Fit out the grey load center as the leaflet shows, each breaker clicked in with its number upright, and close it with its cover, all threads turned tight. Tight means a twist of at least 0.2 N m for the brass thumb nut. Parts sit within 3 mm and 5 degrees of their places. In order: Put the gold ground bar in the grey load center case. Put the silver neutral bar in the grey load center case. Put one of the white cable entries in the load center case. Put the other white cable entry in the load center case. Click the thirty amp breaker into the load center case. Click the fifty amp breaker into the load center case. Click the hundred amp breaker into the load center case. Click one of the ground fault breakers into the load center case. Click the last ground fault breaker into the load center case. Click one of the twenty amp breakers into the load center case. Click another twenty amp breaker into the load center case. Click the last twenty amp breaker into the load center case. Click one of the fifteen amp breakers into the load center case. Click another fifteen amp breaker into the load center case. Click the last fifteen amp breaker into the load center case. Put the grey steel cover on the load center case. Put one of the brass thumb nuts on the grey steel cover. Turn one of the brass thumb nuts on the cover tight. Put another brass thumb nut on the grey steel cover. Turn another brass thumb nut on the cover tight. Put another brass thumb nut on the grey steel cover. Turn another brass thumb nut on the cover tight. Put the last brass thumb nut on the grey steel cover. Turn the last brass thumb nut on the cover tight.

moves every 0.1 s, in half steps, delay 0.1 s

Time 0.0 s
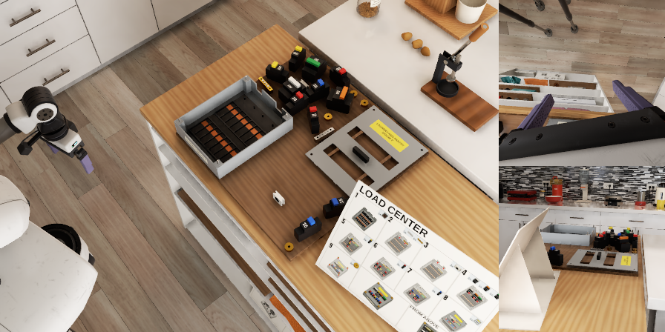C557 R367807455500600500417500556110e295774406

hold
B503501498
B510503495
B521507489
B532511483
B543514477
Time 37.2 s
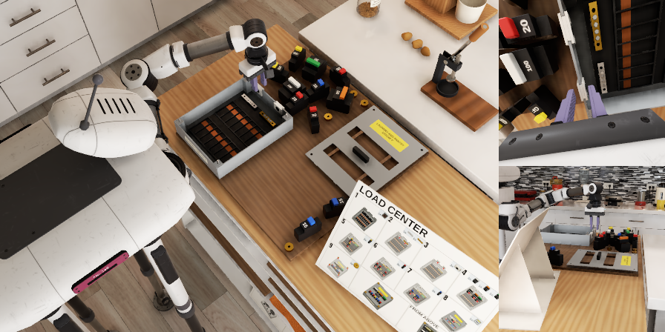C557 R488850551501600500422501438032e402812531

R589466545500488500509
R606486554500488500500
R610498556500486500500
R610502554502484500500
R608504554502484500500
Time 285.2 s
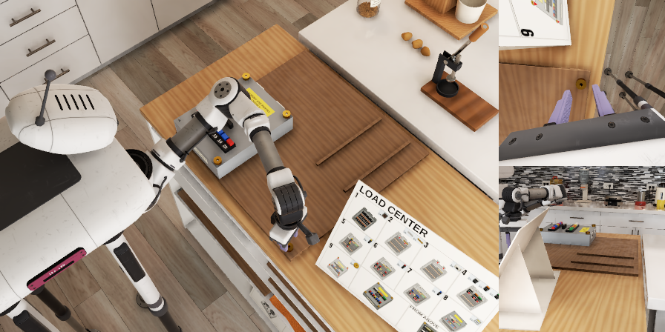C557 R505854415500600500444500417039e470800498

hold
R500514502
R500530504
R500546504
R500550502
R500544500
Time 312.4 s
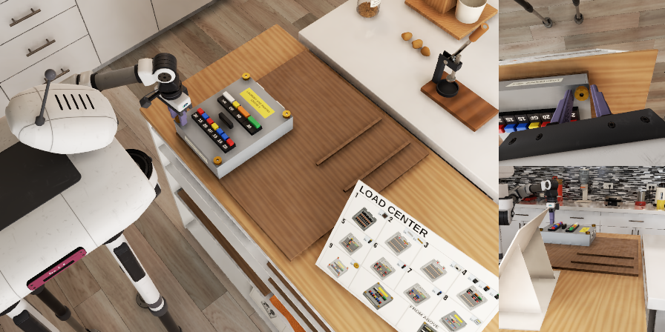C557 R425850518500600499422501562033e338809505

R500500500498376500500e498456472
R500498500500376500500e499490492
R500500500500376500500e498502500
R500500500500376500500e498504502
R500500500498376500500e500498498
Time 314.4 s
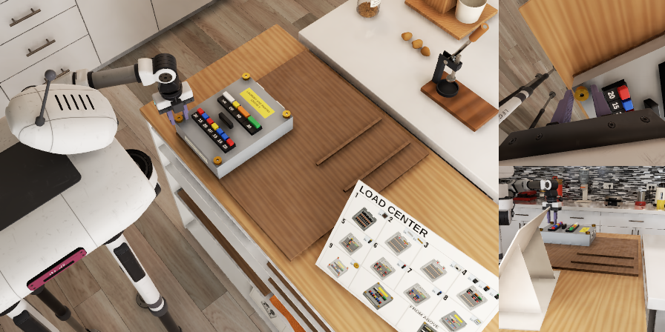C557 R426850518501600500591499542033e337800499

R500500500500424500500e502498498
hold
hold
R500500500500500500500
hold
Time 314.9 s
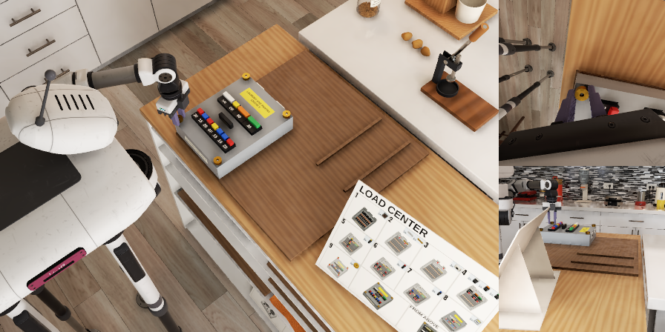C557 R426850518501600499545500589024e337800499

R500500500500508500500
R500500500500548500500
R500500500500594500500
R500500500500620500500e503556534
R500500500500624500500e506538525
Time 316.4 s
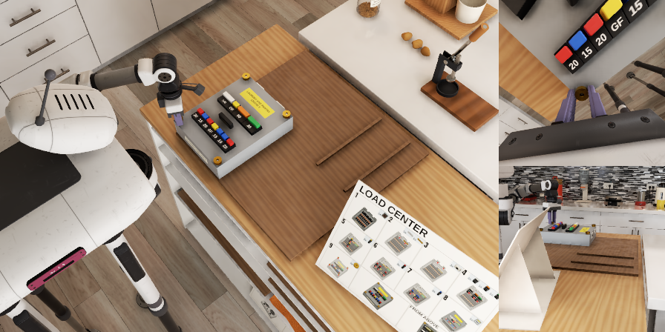C557 R425850518501600499505499400023e338810505

R502500500502624498500e500500500
R502500500502624498500e500504502
R500500500502626498500e502502500
R500500500502626498500e500504500
R500500500502624498500e502502500
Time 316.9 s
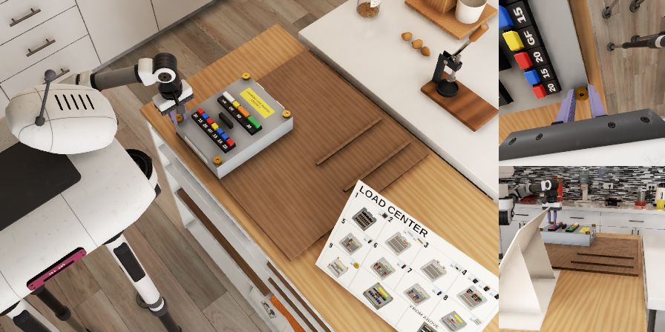C557 R425850518500600499413500450023e338809505

R500500500500624498500e500496498
R500500500500624498500e500494496
R500500500502618498500e502510504
R500500500502578500500
R500500500500534500500
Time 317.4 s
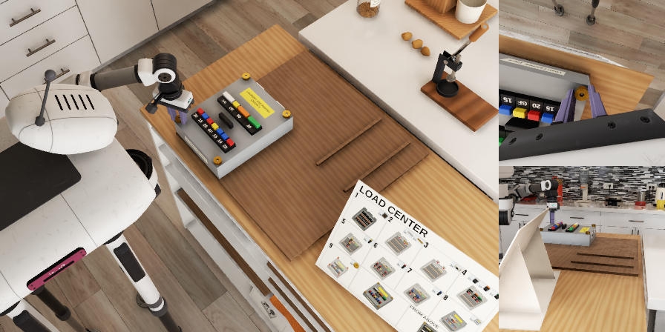C557 R425850518501600499413501549025e338810505

hold
hold
R500500500500500500512
hold
hold
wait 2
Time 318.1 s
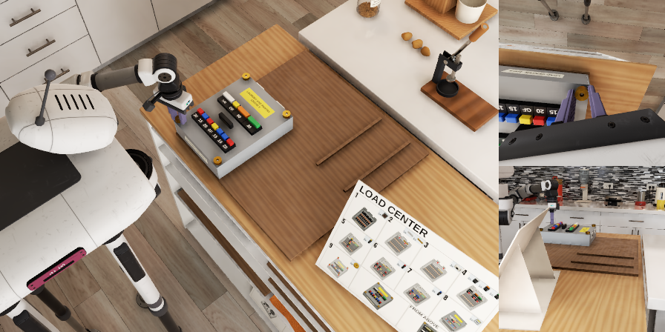C557 R425850518501600499416501555024e338811506

hold
hold
hold
R500478500
R500456500500500500513
R500440500e508466495
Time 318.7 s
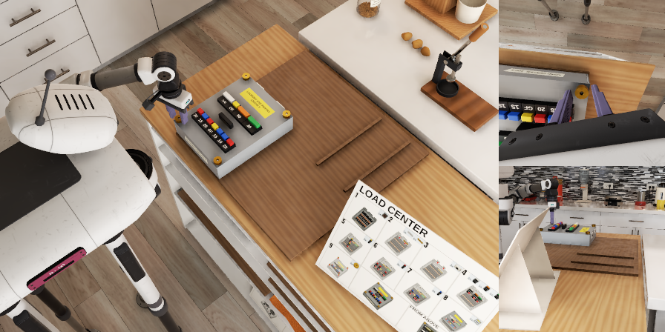C557 R425849518501600499416501554036e338811506

R498436498500500500527e509462491
R494424496e509460489
R488420493502500500521e507464486
R477432484e496474480
R468454478e482486471
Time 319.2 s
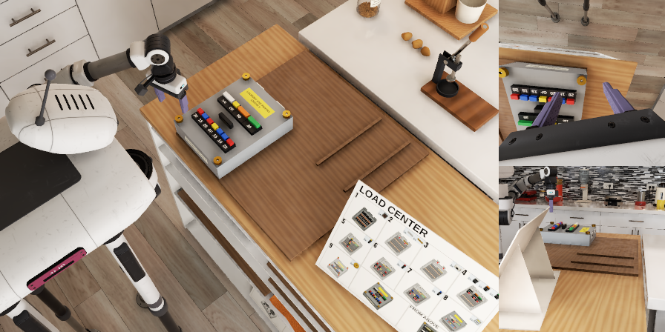C557 R424829517501600500416500555076e340802504

R466478475500500502500e475486460
R472494478e476478452
R483500487e483482465
hold
hold
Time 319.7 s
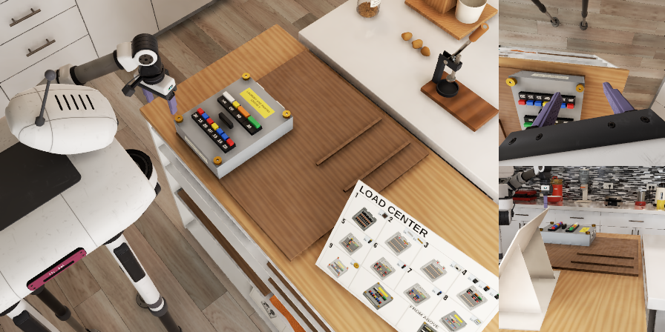C557 R417825512500600500416499554076e335797494

hold
hold
hold
hold
hold
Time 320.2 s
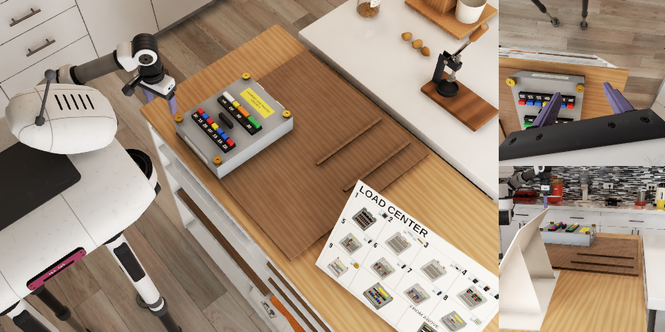C557 R417825512500600500416500555076e335797494

hold
hold
hold
hold
hold
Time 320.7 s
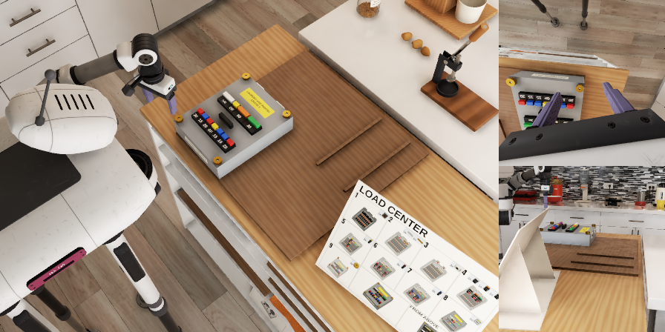C557 R417825512500600500416500555076e335797494

done
